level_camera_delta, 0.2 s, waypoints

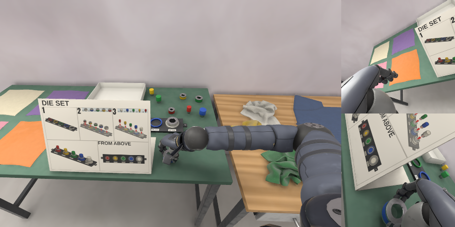R -6 557 356, 0 100 0, -68 0 73, 45, tips 15 18 124, 24 77 126, 6 79 125, -9 41 57, -21 40 52. L -547 271 148, 0 100 0, 34 0 -94, 96, tips 15 12 123, 21 -106 124, 4 -106 125, -13 -107 122, -28 -104 102. Base. Head -20 42. Camera 604, 0 67 74, 100 0 0

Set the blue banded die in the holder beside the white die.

R502478512500496500485t502529493i498484498m499486497r499500500l500500500 L500500500 B500500500
